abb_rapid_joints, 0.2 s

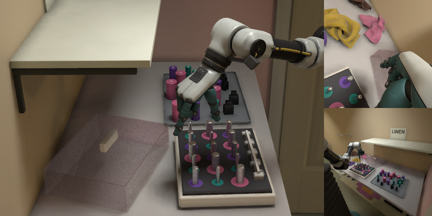R joints 31 -3 79 -3 -73 1, 607 -204 182, 0 0 -100, 100 0 0, 72, tips 15 -12 123, 15 106 124, 6 43 74, -10 40 66, -21 39 60. Torso joints 435. Base. Camera 1257 703 826, -46 -75 -47, -85 53 -3
MoveAbsJ [31.2,-2.7,79.1,-2.8,-73.3,0.5], vmax, fine, tool0;
g_MoveTo 71.7;
Set_thumb [15.1,-12.3,123.0];
Set_index [15.4,105.5,123.8];
Set_middle [6.0,43.4,74.3];
Set_ring [-9.8,39.9,66.3];
Set_little [-21.5,39.0,59.8];
Set_torso [435.2];
Set_base [0.0,0.0,0.0];

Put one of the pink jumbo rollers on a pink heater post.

MoveAbsJ [31.4,-2.6,78.9,-2.6,-73.1,0.6], vmax, fine, tool0;
g_MoveTo 71.4;
Set_thumb [14.9,-12.0,123.1];
Set_index [15.6,105.6,124.2];
Set_middle [6.0,43.4,74.2];
Set_ring [-9.8,39.9,66.1];
Set_little [-21.3,39.0,59.8];
Set_base [-0.3,-0.5,0.0];
